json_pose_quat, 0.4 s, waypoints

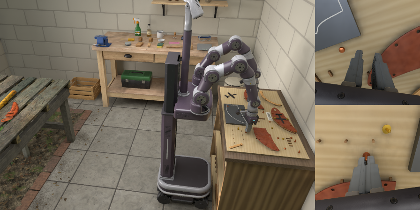R 392 -187 38, 0 0 -100, -18 98 0, 3. L 446 155 76, -1 1 -100, 51 86 0, 20. Base. Camera -7 -1654 1097, -12 84 -53, 99 15 1
{"right": {"position": [0.392, -0.187, 0.038], "rotation": [0.002, -0.090, 0.996, 0.001], "gripper": 0.003}, "left": {"position": [0.446, 0.155, 0.076], "rotation": [0.005, -0.263, -0.965, -0.001], "gripper": 0.020}, "base": [0.000, 0.000, 0.000]}

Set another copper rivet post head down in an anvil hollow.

{"right": {"position": [0.392, -0.169, 0.073], "gripper": 0.000}, "left": {"position": [0.529, 0.088, 0.067], "rotation": [-0.001, -0.390, -0.921, 0.001]}}
